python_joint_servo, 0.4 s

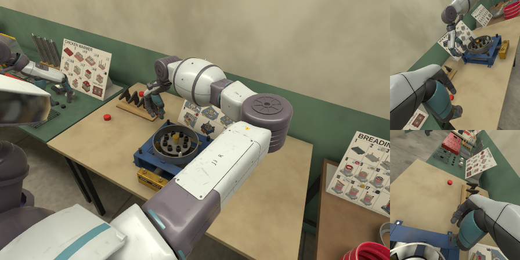R joints 128 19 -99 90 99 -61 -5, 722 126 152, -7 -23 -97, 26 93 -24, 30, tips 21 33 153, 33 83 154, 9 83 155. L joints 148 103 -103 130 98 -68 -7, 496 438 241, 0 1 -100, -82 57 0, 20, tips 22 -30 153, 23 -87 155, 9 -54 93. Torso joints 389. Base. Camera 102 -351 768, 67 30 -68, 46 -88 6
right.servo_j([2.226, 0.336, -1.723, 1.569, 1.722, -1.062, -0.089])
right.gripper.move(0.030)
right.move_thumb(0.021, 0.033, 0.153)
right.move_index(0.033, 0.083, 0.154)
right.move_middle(0.009, 0.083, 0.155)
left.servo_j([2.592, 1.802, -1.798, 2.266, 1.709, -1.191, -0.122])
left.gripper.move(0.020)
left.move_thumb(0.022, -0.030, 0.153)
left.move_index(0.023, -0.087, 0.155)
left.move_middle(0.009, -0.054, 0.093)
torso.move(0.389)
base.move(0.000, 0.000, 0.000)

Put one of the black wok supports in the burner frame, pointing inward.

right.servo_j([2.118, 0.173, -1.611, 1.220, 1.835, -1.051, -0.476])
right.gripper.move(0.029)
left.servo_j([2.589, 1.803, -1.803, 2.265, 1.708, -1.186, -0.125])
left.move_thumb(0.022, -0.029, 0.153)
left.move_index(0.022, -0.086, 0.155)
torso.move(0.391)
base.move(0.000, 0.000, -0.001)
